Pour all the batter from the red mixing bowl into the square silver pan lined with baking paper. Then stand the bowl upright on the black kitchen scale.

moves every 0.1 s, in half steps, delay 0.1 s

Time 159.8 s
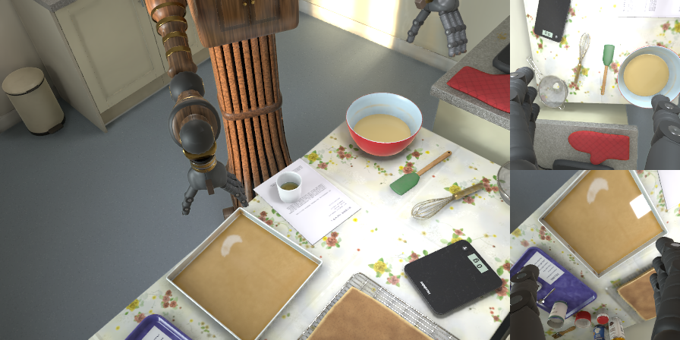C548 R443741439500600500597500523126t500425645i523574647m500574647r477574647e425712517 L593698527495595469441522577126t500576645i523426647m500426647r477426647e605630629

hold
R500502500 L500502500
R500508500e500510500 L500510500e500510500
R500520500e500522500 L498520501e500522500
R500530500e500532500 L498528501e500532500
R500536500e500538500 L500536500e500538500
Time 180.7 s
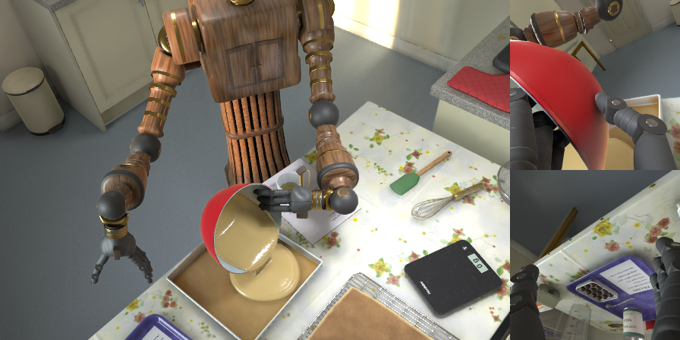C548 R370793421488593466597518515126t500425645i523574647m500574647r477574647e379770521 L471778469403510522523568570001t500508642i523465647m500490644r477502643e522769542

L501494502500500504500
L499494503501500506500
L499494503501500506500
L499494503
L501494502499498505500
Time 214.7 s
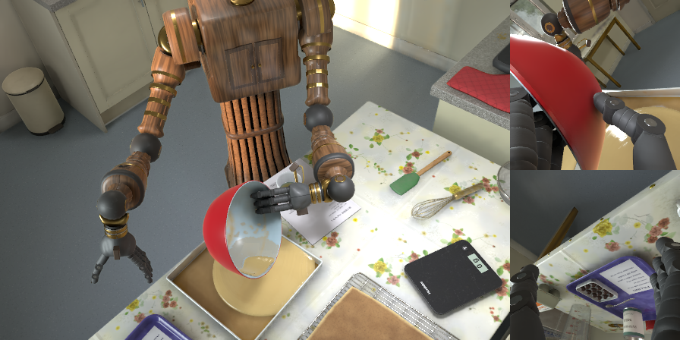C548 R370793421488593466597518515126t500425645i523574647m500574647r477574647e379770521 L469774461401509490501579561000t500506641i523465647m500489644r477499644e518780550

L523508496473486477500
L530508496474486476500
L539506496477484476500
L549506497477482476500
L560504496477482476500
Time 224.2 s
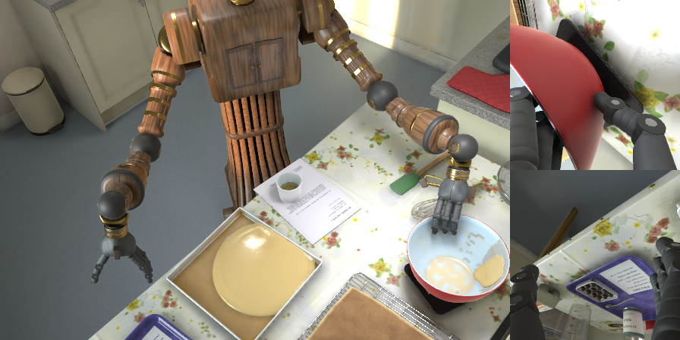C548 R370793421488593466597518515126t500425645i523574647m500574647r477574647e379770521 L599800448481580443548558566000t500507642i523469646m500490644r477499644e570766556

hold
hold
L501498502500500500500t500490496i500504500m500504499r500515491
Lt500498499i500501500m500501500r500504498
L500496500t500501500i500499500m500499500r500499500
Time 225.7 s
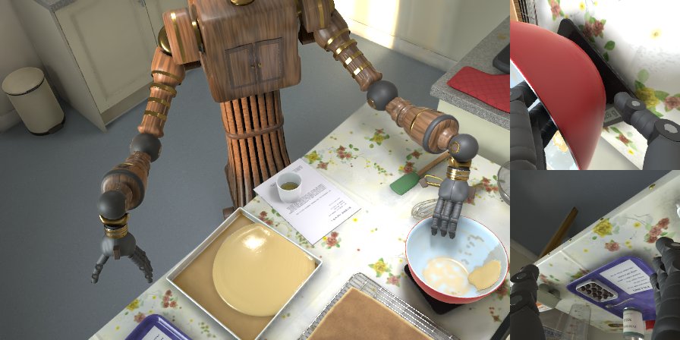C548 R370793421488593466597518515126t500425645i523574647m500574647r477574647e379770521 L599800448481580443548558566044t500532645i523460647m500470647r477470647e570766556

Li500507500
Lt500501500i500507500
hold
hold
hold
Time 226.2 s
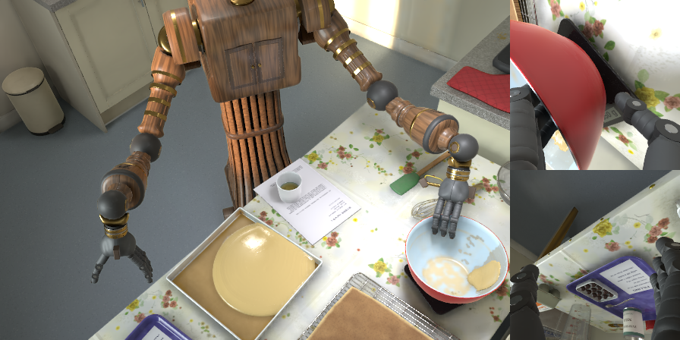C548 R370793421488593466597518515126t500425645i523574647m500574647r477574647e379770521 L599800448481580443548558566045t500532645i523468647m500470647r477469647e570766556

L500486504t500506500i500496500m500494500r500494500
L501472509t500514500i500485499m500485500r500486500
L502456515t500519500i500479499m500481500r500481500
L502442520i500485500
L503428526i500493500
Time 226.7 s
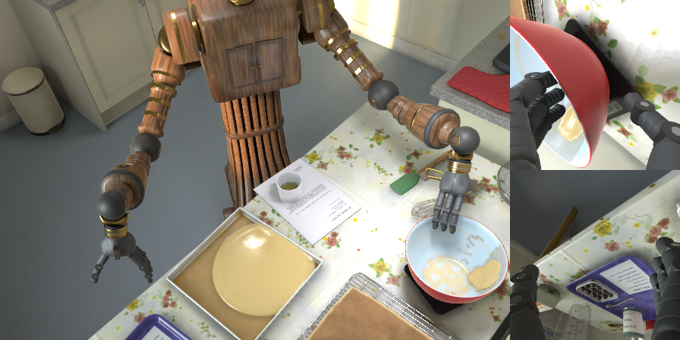C548 R370793421488593466597518515126t500425645i523574647m500574647r477574647e379770521 L600793450481580443548558566073t500546645i523453646m500454647r477454647e571766557

L505420532499502503500
L507420540
L510426545
L508440546
L508454542
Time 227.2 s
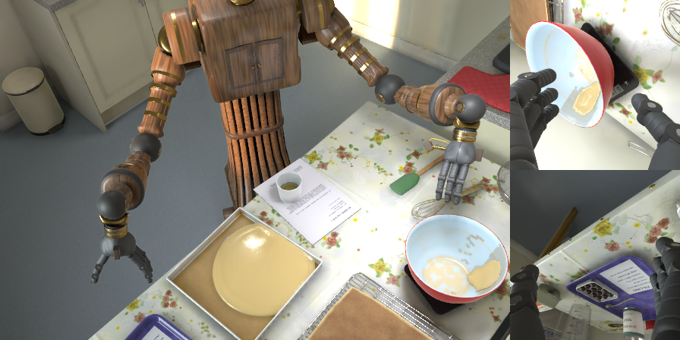C548 R370793421488593466597518515126t500425645i523574647m500574647r477574647e379770521 L602771462480579443548559565084t500552645i523450647m500450647r477450647e579765563

L505470532
L503480521
L503490512
L500496504
hold
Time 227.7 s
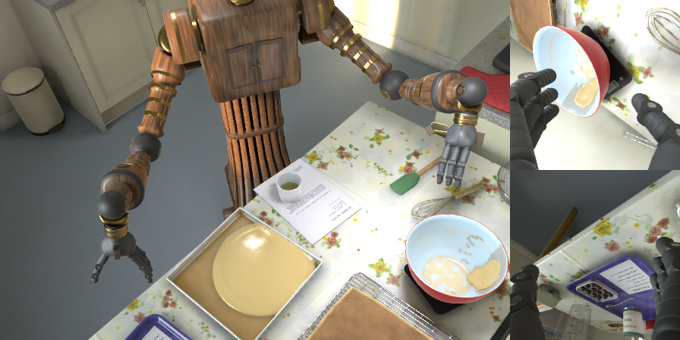C548 R370793421488593466597518515126t500425645i523574647m500574647r477574647e379770521 L603766467480579443548559565084t500552645i523450647m500450647r477450647e582764566

hold
hold
hold
hold
L503500501
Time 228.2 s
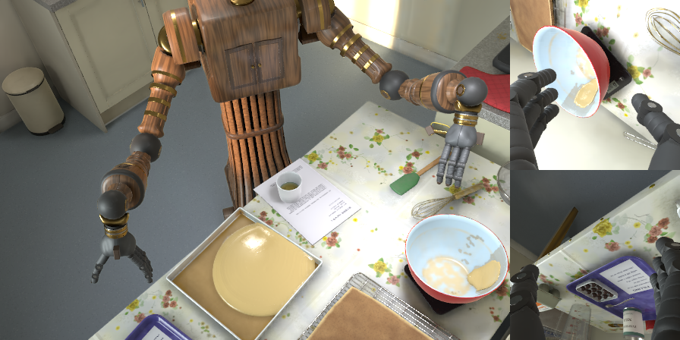C548 R370793421488593466597518515126t500425645i523574647m500574647r477574647e379770521 L602766467479579443548559565084t500552645i523450647m500450647r477450647e582764566

hold
hold
hold
hold
hold
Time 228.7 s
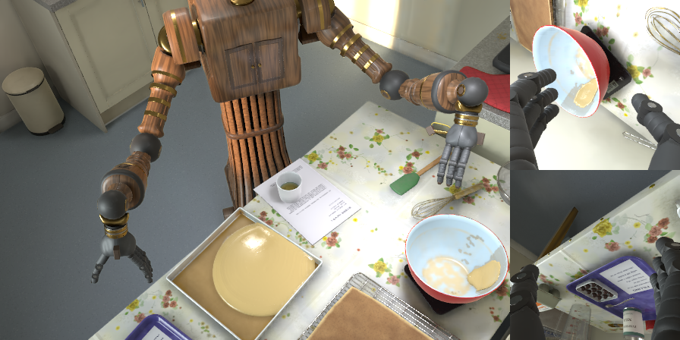C548 R370793421488593466597518515126t500425645i523574647m500574647r477574647e379770521 L603767467479579443548559565084t500552645i523450647m500450647r477450647e582764566

hold
hold
hold
hold
hold
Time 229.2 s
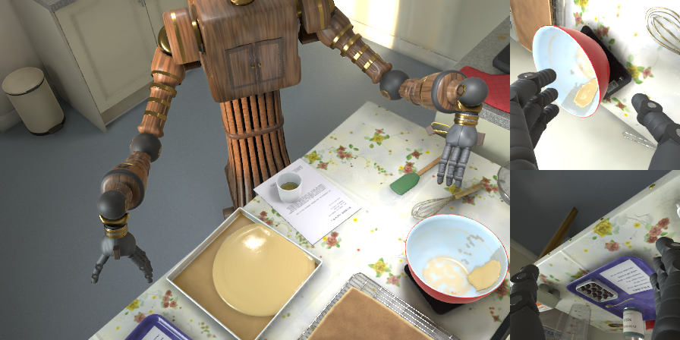C548 R370793421488593466597518515126t500425645i523574647m500574647r477574647e379770521 L603767467479579443548559565084t500552645i523450647m500450647r477450647e582764566

hold
hold
hold
hold
hold
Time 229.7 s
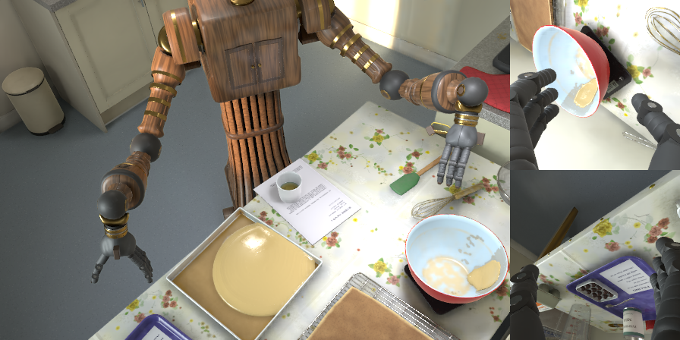C548 R370793421488593466597518515126t500425645i523574647m500574647r477574647e379770521 L603767467479579443548559565084t500552645i523450647m500450647r477450647e582764566

done
